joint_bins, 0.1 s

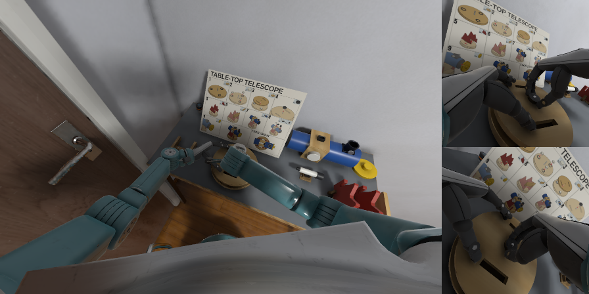R joints 23 13 -50 101 -15 -92 76, 441 -112 59, 0 0 -100, 88 -47 0, 24, tips 15 27 124, 24 67 126, 6 66 125. L joints 34 2 -34 43 103 -50 -35, 466 -65 57, -38 -81 -45, -88 46 -8, 96, tips 17 9 123, 24 -106 124, 7 -106 125. Torso joints 332. Base. Camera 129 -9 654, 55 -7 -83, -13 -99 0

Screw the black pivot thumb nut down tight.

128 128 128 128 128 128 128 25 128 125 129 128 130 129 128 130 128 128 128 128 128 128 128 128 255 129 129 128 128 128 128 128 128 128 128 128 128 128
